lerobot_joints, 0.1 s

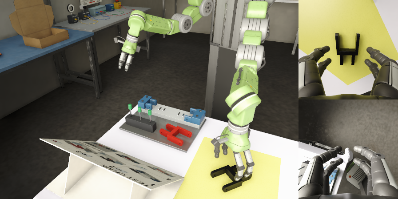R joints 1 -41 96 54 125 118 -84, 487 -267 196, 22 -26 -94, -77 -64 0, 28, tips 18 -23 147, 18 22 147, -18 22 147, -18 -22 146. L joints 28 27 31 36 38 -115 81, 562 455 80, 0 0 -100, -32 -95 0, 92, tips 18 54 146, 18 -54 146, -18 -54 146, -18 54 146. Torso joints 752. Base. Camera 1131 742 701, -53 -67 -52, -77 64 -4
{"right_j1.pos": 0.7, "right_j2.pos": -40.6, "right_j3.pos": 96.4, "right_j4.pos": 53.6, "right_j5.pos": 125.3, "right_j6.pos": 117.8, "right_j7.pos": -83.5, "right_grip.pos": 23, "right_thumb_x.pos": 18.4, "right_thumb_y.pos": -22.6, "right_thumb_z.pos": 146.6, "right_index_x.pos": 18.4, "right_index_y.pos": 21.9, "right_index_z.pos": 146.7, "right_middle_x.pos": -18.4, "right_middle_y.pos": 21.9, "right_middle_z.pos": 146.7, "right_ring_x.pos": -18.4, "right_ring_y.pos": -22.0, "right_ring_z.pos": 146.4, "left_j1.pos": 28.2, "left_j2.pos": 26.9, "left_j3.pos": 30.7, "left_j4.pos": 36.1, "left_j5.pos": 38.0, "left_j6.pos": -114.6, "left_j7.pos": 81.4, "left_grip.pos": 73, "left_thumb_x.pos": 18.4, "left_thumb_y.pos": 53.5, "left_thumb_z.pos": 146.3, "left_index_x.pos": 18.4, "left_index_y.pos": -54.3, "left_index_z.pos": 146.4, "left_middle_x.pos": -18.4, "left_middle_y.pos": -54.3, "left_middle_z.pos": 146.4, "left_ring_x.pos": -18.4, "left_ring_y.pos": 54.2, "left_ring_z.pos": 146.4, "t1.pos": 751.8, "forward.pos": 0.0, "left.pos": 0.0, "turn_left.pos": 0.0}

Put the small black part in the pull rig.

{"right_j1.pos": 0.7, "right_j2.pos": -40.6, "right_j3.pos": 96.3, "right_j4.pos": 53.6, "right_j5.pos": 125.3, "right_j6.pos": 117.7, "right_j7.pos": -83.4, "right_grip.pos": 23, "right_thumb_x.pos": 18.4, "right_thumb_y.pos": -22.1, "right_thumb_z.pos": 146.8, "right_index_x.pos": 18.4, "right_index_y.pos": 22.1, "right_index_z.pos": 146.5, "right_middle_x.pos": -18.4, "right_middle_y.pos": 22.1, "right_middle_z.pos": 146.5, "right_ring_x.pos": -18.4, "right_ring_y.pos": -22.3, "right_ring_z.pos": 146.5, "left_j1.pos": 28.4, "left_j2.pos": 29.9, "left_j3.pos": 24.7, "left_j4.pos": 34.1, "left_j5.pos": 34.2, "left_j6.pos": -107.3, "left_j7.pos": 77.9, "left_grip.pos": 73, "left_thumb_x.pos": 18.4, "left_thumb_y.pos": 53.7, "left_thumb_z.pos": 146.3, "left_index_x.pos": 18.4, "left_index_y.pos": -54.5, "left_index_z.pos": 146.2, "left_middle_x.pos": -18.4, "left_middle_y.pos": -54.5, "left_middle_z.pos": 146.2, "left_ring_x.pos": -18.4, "left_ring_y.pos": 54.4, "left_ring_z.pos": 146.2, "t1.pos": 751.8, "forward.pos": 0.1, "left.pos": 0.1, "turn_left.pos": 0.0}
